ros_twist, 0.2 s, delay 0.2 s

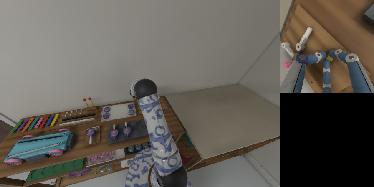R 564 -64 806, 5 -48 -88, -16 86 -48, 11, tips 0 -12 145, 14 6 146, -13 6 146. Base. Camera 22 132 1486, 73 -17 -66, -22 -98 0

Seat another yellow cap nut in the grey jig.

twist: {linear: {x: -0.003, y: 0.007, z: 0.004}, angular: {x: -0.68, y: -0.13, z: -0.11}}
gripper: {position: 0.000}
thumb: {thumb_x: 0.000, thumb_y: 0.000, thumb_z: 0.000}
index: {index_x: 0.000, index_y: 0.000, index_z: 0.000}
middle: {middle_x: 0.000, middle_y: 0.000, middle_z: 0.000}
cmd_vel: {linear: {x: 0.000, y: 0.000}, angular: {z: 0.00}}
